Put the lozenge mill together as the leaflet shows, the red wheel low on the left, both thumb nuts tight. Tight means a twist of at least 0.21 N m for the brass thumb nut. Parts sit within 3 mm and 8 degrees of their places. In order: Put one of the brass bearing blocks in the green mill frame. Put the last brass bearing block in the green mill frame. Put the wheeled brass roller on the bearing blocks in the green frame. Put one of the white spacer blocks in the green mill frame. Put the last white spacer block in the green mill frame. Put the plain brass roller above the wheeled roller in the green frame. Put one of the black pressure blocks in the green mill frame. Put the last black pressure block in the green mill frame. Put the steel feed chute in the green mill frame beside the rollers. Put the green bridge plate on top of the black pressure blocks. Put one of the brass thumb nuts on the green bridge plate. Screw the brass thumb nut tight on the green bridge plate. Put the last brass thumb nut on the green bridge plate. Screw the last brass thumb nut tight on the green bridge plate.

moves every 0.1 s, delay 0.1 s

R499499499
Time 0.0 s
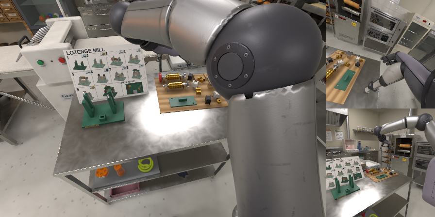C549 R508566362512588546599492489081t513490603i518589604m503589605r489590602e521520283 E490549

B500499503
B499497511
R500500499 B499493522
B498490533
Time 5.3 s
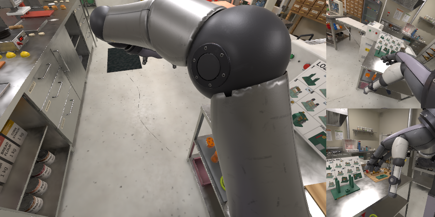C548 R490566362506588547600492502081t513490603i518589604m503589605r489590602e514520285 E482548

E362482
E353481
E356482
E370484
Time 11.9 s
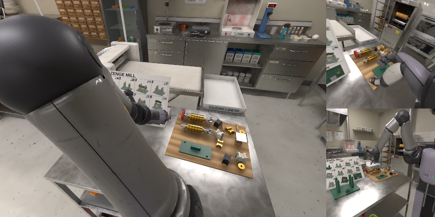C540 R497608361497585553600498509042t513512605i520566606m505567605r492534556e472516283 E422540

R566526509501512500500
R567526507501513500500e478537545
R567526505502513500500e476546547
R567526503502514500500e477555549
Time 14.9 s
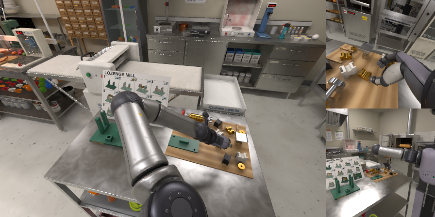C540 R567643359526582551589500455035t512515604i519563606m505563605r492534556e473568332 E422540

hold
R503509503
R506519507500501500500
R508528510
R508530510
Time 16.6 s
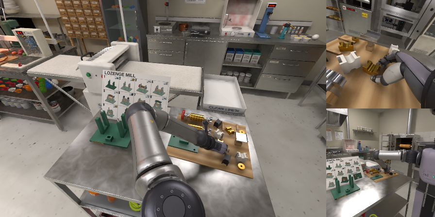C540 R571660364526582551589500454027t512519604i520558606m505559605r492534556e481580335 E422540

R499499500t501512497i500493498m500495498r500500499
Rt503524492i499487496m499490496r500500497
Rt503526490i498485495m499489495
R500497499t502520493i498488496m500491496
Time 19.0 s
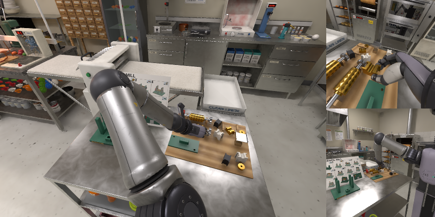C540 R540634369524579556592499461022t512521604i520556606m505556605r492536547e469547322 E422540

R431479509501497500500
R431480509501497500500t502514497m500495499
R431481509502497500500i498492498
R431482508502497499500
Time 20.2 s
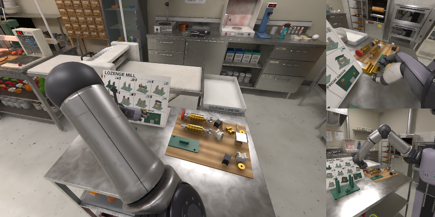C540 R471617379519576562596499472023t513521604i520556606m506556605r492536547e461536306 E422540

R434495508503496500500t502519495
R440502507503495499500t503521493i498489496m499492497
R454510505t503520494m500492497
R473518502501497500500t503519494i499489497
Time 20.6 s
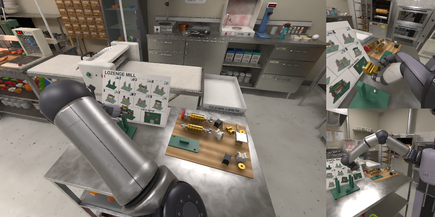C540 R449616382517574565597499476022t512522604i519556605m505556605r492536547e454545306 E422540

R489518501
R498512499
Rt502518495m500493498
Rt502516495i499490497m500494498
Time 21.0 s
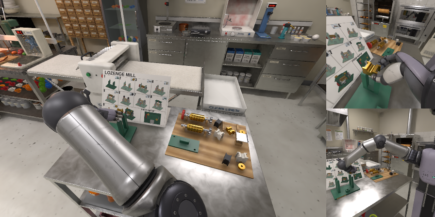C540 R444622383516574566598499478022t513522604i519556606m505556605r492536547e451552308 E422540

Rt502515496i499491497
Rt502514496m500495498
Rt502513497i499492498
hold
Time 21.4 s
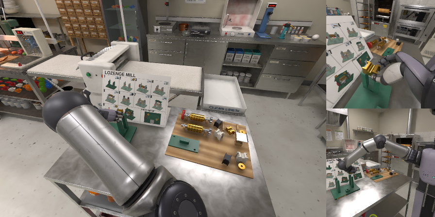C540 R444622383516574566598499478022t513521604i520556605m506556605r492536547e451552308 E422540

R501498499t502515496i499491498
Rt502516496
hold
R501498499t502515496
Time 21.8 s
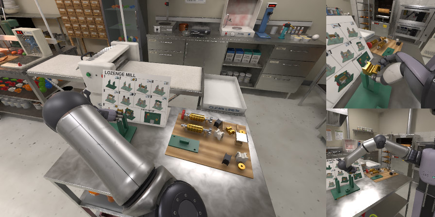C540 R444622383516574566598499478022t512521604i520556606m506556605r492536547e451552308 E422540

hold
Rt502513497i499492498m499495499
R501498498
Rt502512497m500496499
Ri499493498
Rt502511497m500496499
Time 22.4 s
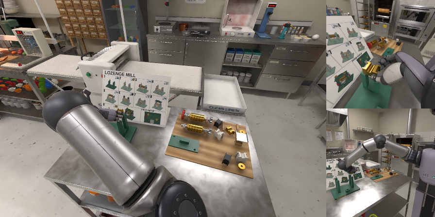C540 R444622383516574566598499478022t512521604i520556606m505556605r492536547e451552308 E422540

hold
hold
R501499499502500500500t502512497
R502500500503501501500t502515496i499491497m500495498
R502500500504501501500t502516496m500494498
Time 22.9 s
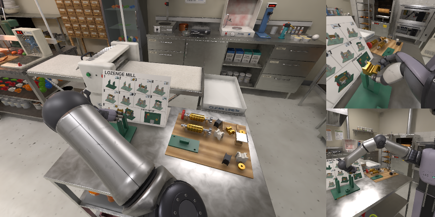C540 R444622383516573566598499478023t512521604i519556606m505556605r492536547e451552308 E422540

R502501500504501501500
R501504500504501501500t502518495i499490497
R501508500m499494498
R501512500
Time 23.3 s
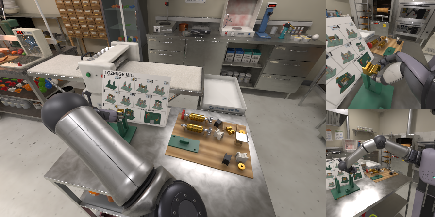C540 R445623384516571569597501477022t512521604i520556606m506556605r492536547e450552307 E422540

R501515499501500500500
R501515499
R501515498
R501520498
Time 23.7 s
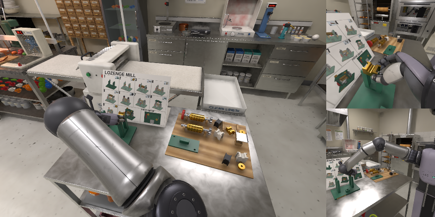C540 R445628384516570570597501477022t512521604i520556606m505556605r492536547e449556308 E422540

R501527498
R501534499
R501539499
R500541499
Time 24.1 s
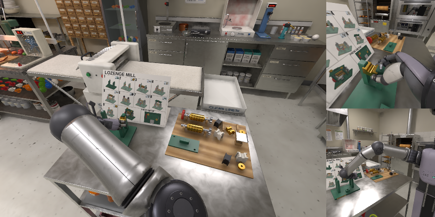C540 R445638384516570570597501477022t512521604i520556606m505556605r492536547e448562310 E422540

R501539499
R501531499
R501522499t502513497i499493498m500495499
R501512499t501504499i500498499m500498499
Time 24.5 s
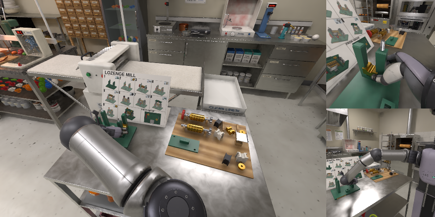C540 R445651384516570570597501477022t512521604i520556606m505556605r492536547e447573311 E422540

Rt500499500i500501500m500501500
Rt500498500i500502500m500502500
Rt500497500i500503500m500503500
Rt500496500i500504500m500504500
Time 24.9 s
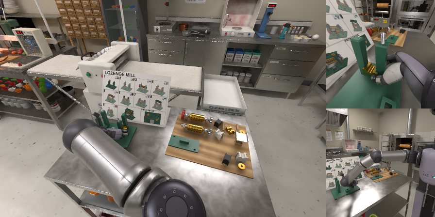C540 R445653384516570570597501477026t512519604i520558606m505558605r492536547e447576312 E422540

Rt501495500i500506500m500505500r500499504
Rt501497500
Rr500499505
Rm500501500r500499504
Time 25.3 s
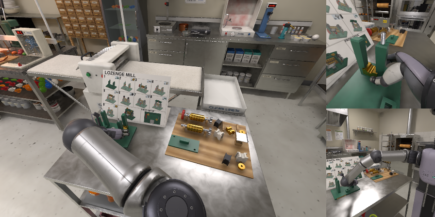C540 R445653384516570570597501477036t512515604i520563606m505563605r492535551e447576312 E422540

Rr500499504
hold
hold
R498493489
R496486480
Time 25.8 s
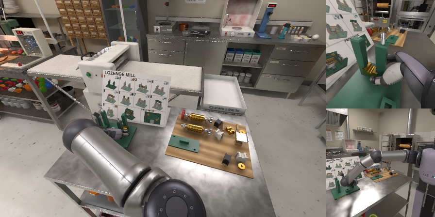C540 R445653384516570570597501477037t512514604i520564606m505564605r492534555e447576312 E422540

R494479471
R495475467499500500500t500498500i500503500m500503500
R508474470496497501500
R525475476492495501500t500498500
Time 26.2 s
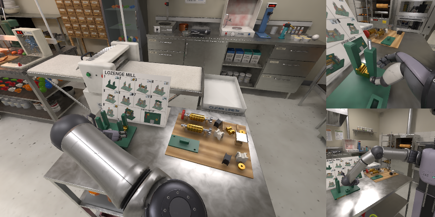C540 R443648376515570570597502477038t512514604i520565606m505564605r492534555e445567308 E422540

R545479486488492502500
R558485494487492502500
R566489501487492502500e530460510
R569492504488493501500
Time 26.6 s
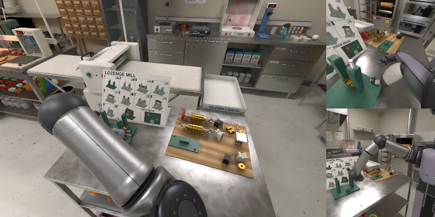C540 R455641371509577563599502485042t512512604i520567606m505567605r492534555e451550307 E422540

R569493505490493500500
R569494506491494500500
R570495507491494500500
R570495508491495500500e529488515
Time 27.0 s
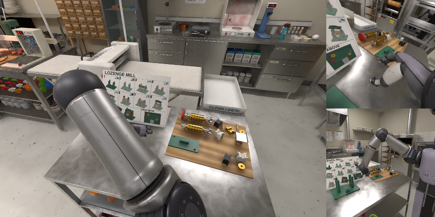C540 R477639372503585553600501493042t512512604i520567606m505567605r492534555e461540311 E422540

R569496509492495500500
R569496509492495500500
R568496510493495500500
R569497510493495499500
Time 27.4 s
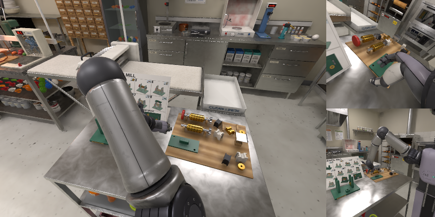C540 R500638375499590544600501499042t512512604i520567606m505567605r492534555e471537316 E422540

R569497510493495499500
R569497510493495499500
R568497511493495499500
R568498511493495499500e546506516
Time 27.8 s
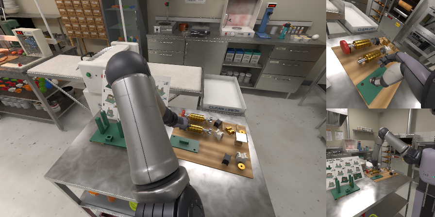C540 R523638379497593536600501505042t512512604i520567606m505567605r492534555e483536321 E422540

R568499511493495499500e545509514
R568499511493494498500e545512513
R568500511492494498500e548514511
R567501511492494498500e544519511
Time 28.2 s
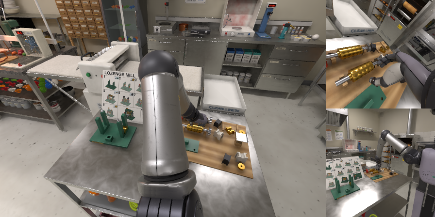C540 R546637382496596527599501510042t512512604i520567606m505567605r492534555e498538326 E422540

R564502511492494498500e533525512
R559502510492494497500e522530514
R543501508494495497500e512526512
R524500505
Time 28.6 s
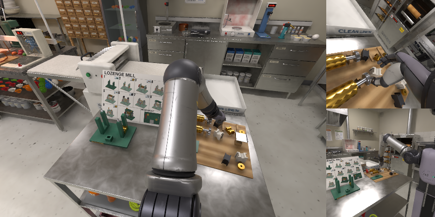C540 R568638386496598518599501516042t512512604i520567606m505567605r492534555e511545330 E422540

hold
hold
hold
hold
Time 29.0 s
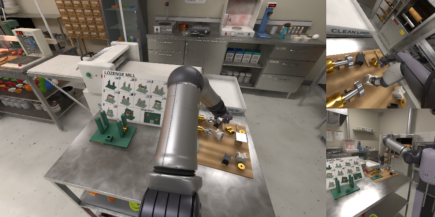C540 R574639387497599515598500519042t512512604i520567606m505567605r492534555e513549331 E422540

hold
hold
R498499499
R497499499
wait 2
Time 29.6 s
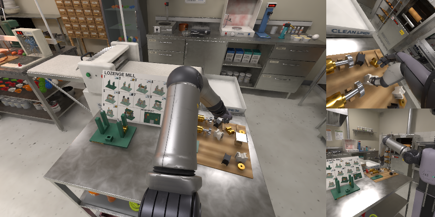C540 R574639387497599515598500519042t512512604i520567606m505567605r492534555e512549331 E422540

R499499499
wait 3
R501498501500499498500
R504496505502499496500
R508492512505498493500
R511488519508496491500e495510505
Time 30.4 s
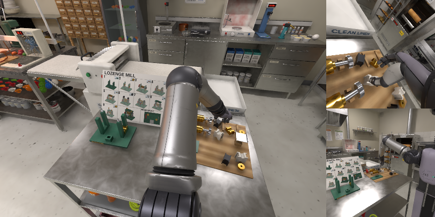C540 R574638388499599515598498520042t512512604i520567606m505567605r492534555e512550332 E422540

R512485526511493489500e494513506
R511483531513490488500e493516507
R509483535513487488500e491521508
R505485536513485491500e492525509
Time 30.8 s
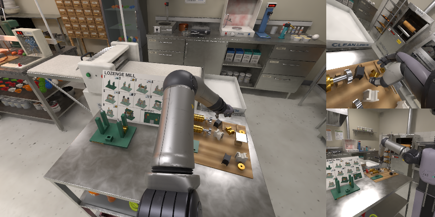C540 R579634396509596526595484525042t512512604i520567606m505567605r492534555e509553334 E422540

R500490534510483495500e494528509
R497497528506483500500e497529508
R496505519500484504500e499529506
R498512508495488507500e505529506
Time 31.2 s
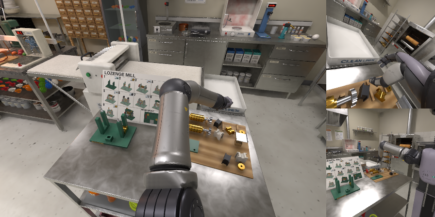C540 R580630408511591539588473540042t512512604i520567606m505567605r492534555e507561336 E422540

R504516496489493509500e508528504
R510518485485499509500e510525502
R517516475482505508500e511522501
R523512469481510505500
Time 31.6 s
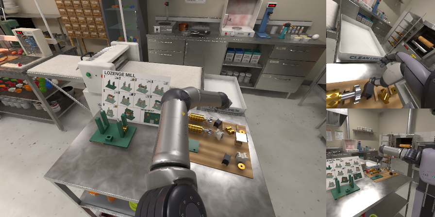C540 R580635409498595531584485551042t512512604i520567606m505567605r492534555e509570338 E422540

R526506466481514502500
R527501466483515500500
R525497469486515498500
R521495474490513497500
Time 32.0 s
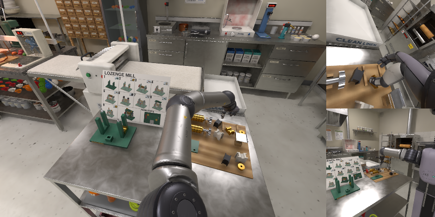C540 R588639398496599510591499541042t512512604i520567606m505567605r492534555e513576338 E422540

R515495482493510497500
R508496489
hold
hold
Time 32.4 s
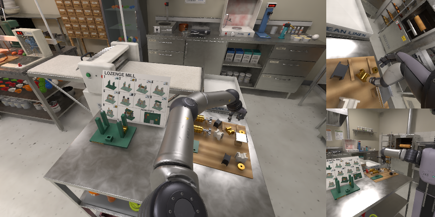C540 R594638391500600501596500530042t512512604i520567606m505567605r492534555e515577337 E422540

hold
R499500499t500501500i500499500m500499500
R500508499t501505500i500498500m500498500
R500517498500501500500t501517497i500492499m500493498r500500499
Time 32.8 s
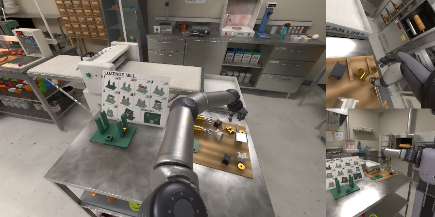C540 R595638391500600500596500529041t512513604i520566606m505566605r492534555e515577337 E422540

R500525497t500506500i500497500m500497500r500500501
R500527497500502500500t501516496i499491498m500491498r500500499
R500526497t500492501i500502500m500501501r500500501
R500522499
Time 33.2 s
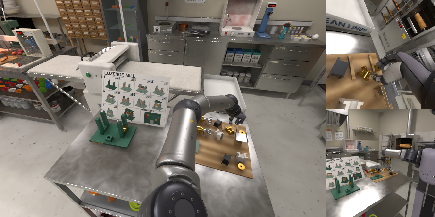C540 R595647390500600500596500528019t513527603i519559604m505559604r492534555e518579337 E422540

R500519498
R499517499
R499517498
R499516499
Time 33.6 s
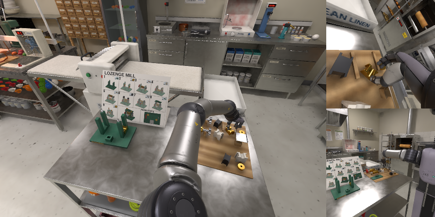C540 R596654390500600500596500527035t513516604i520563605m505563605r492534556e521581336 E422540

R499516499
R499513499
R499509499
hold
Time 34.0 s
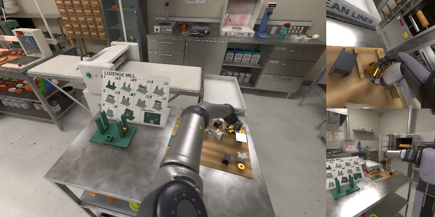C540 R596659390500600500596500527035t513515604i520563605m505563605r492534556e524584335 E422540

hold
Rt500504500i500496500m500496500
Rt500505500
Rt500505500i500496500m500495500
